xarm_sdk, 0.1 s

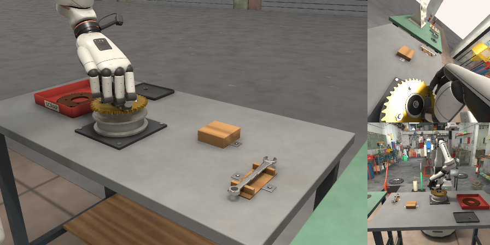R 528 -26 80, -1 1 -100, -12 -99 -1, 8, tips 24 46 154, 25 87 156, 9 63 103, -14 58 92, -30 56 84. Base. Camera 18 -751 409, 66 64 -39, 69 -73 -1
arm.set_servo_cartesian([528.4, -25.9, 80.3, -179.7, 0.5, -7.0])
arm.set_gripper_position(48)
arm.move_thumb(23.9, 46.1, 154.1)
arm.move_index(25.2, 87.5, 156.4)
arm.move_middle(9.0, 62.6, 103.3)
arm.move_ring(-14.1, 57.8, 92.5)
arm.move_little(-30.2, 55.6, 84.0)
base.move(0.0, 0.0, 0.0)

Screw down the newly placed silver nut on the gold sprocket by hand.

arm.set_servo_cartesian([529.2, -27.3, 80.8, -180.0, -0.1, 19.2])
arm.set_gripper_position(45)
arm.move_thumb(24.0, 45.7, 154.0)
arm.move_index(25.1, 87.6, 156.9)
arm.move_middle(8.9, 61.6, 104.9)
arm.move_ring(-14.2, 57.8, 92.7)
arm.move_little(-29.8, 55.8, 84.0)
base.move(0.1, 0.0, 0.0)
